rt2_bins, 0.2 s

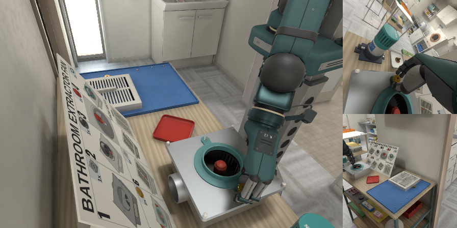R 573 400 102, 10 -6 -99, 70 72 3, 26, tips 14 26 124, 21 67 125, 4 67 125. Base. Camera 837 544 496, -38 -67 -64, -89 45 5

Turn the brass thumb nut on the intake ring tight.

0 128 129 128 88 90 198 186 128 128 128 128 128 128 128 128 128 128 128 128
